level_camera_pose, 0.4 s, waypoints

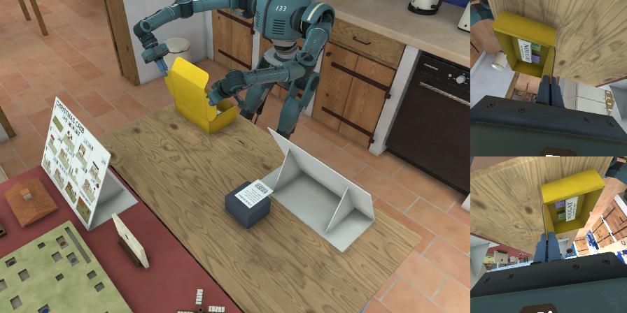R -301 824 1392, 46 76 -45, 73 -4 68, 2. L -87 824 1172, -44 77 46, -69 4 -72, 2. Base. Camera 1816, 0 69 72, 100 0 0
R425706598546576455573496568002 L478706543456577546431504428002 B500500500

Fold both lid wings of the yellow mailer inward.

R429706601518576438595502530000 L481706548439577519469499405000
